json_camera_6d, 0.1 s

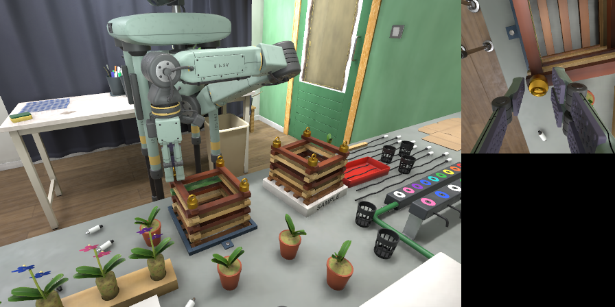R -143 41 647, 1 89 46, 27 44 -86, 32. Base. Camera 471, -1 -89 -46
{"arm": {"position": [-0.143, 0.041, 0.647], "rotation": [0.964, -0.132, 0.230, 0.265, 0.438, -0.859], "gripper": 0.032}, "base": [0.000, 0.000, 0.000]}

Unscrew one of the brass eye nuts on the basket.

{"arm": {"position": [-0.143, 0.042, 0.647], "rotation": [0.987, 0.063, -0.146, -0.159, 0.453, -0.877], "gripper": 0.032}, "base": [0.000, 0.000, 0.000]}
